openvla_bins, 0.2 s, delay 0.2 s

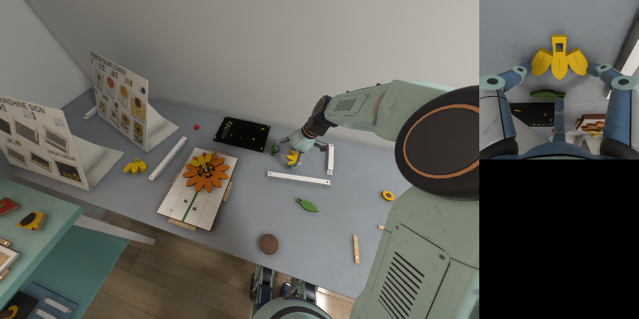R 203 -22 682, -24 47 85, -74 47 -48, 85, tips 0 -55 147, 47 29 146, -36 21 146. Base. Camera 574, 0 -56 -83

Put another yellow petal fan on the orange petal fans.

126 117 112 129 130 131 125 128 128 128 128 127 128 128 128 128 128 128 128
